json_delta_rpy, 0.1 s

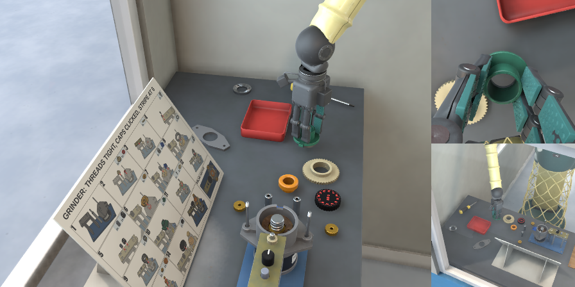R 742 -337 67, 0 1 -100, -63 -78 0, 37. Base. Camera 845 585 760, 11 -77 -63, -99 -10 -5

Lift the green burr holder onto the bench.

{"arm": {"position": {"x": -0.6, "y": -5.3, "z": -7.3}, "rotation": {"roll": -0.3, "pitch": -0.1, "yaw": -0.3}, "grip": 0.00}}
